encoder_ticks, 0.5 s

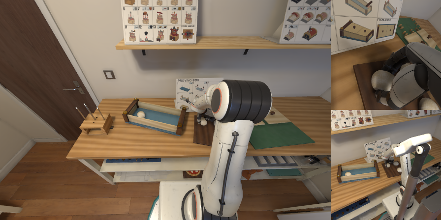R joints 6 22 116 -72 39 94, 623 -152 912, 1 -1 -100, 52 -85 2, 45, tips 22 34 176, 33 100 178, 9 100 177, -14 57 87, -30 57 78. Torso joints 544. Base. Head 0 44. Camera 24 156 1615, 72 0 -70, 0 -100 0
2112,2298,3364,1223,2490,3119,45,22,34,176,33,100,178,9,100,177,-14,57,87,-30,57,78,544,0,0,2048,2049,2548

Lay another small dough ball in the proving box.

2112,2269,3363,1258,2507,3067,33,22,34,176,33,99,178,9,97,177,-14,59,86,-30,57,78,544,0,0,2048,2049,2548
